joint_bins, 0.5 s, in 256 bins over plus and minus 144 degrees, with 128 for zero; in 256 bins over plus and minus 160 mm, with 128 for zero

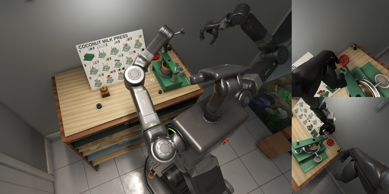R joints 146 80 -102 112 100 -91 24, 371 -370 321, 0 0 -100, 98 17 0, 43, tips 15 18 125, 23 76 126, 6 76 126, -10 41 66, -21 39 60. L joints 105 -10 -85 58 76 -68 52, 542 -204 218, -4 -13 -99, -93 38 -1, 21, tips 17 -22 106, 17 -72 108, 6 -43 72, -10 -40 63, -21 -40 57. Torso joints 295. Base. Camera -113 398 977, 45 -32 -83, -57 -82 1

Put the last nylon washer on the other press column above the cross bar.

128 128 128 128 128 128 128 114 128 128 128 128 128 128 128 128 128 128 128 128 128 128 128 128 128 128 128 128 128 128 57 128 129 128 128 126 128 128 128 129 128 128 130 128 129 130 128 128 128 128
